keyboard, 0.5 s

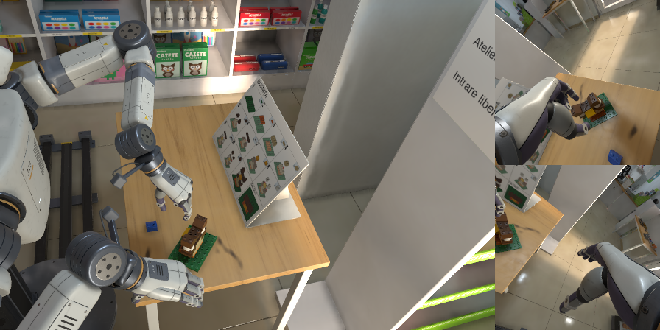R -67 768 357, 0 100 0, 97 0 25, 96, tips 15 -12 123, 21 106 124, 4 106 125, -13 107 122, -28 104 102. L -83 859 622, 3 100 1, -92 2 38, 33, tips 15 -14 124, 16 -79 125, 7 -44 73, -10 -41 63, -22 -40 57. Base. Camera 1035, 9 72 68, 99 -12 0

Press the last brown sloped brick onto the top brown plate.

L> a61 r8 s30 j1 x1 ring 0 0 2 little 1 0 1
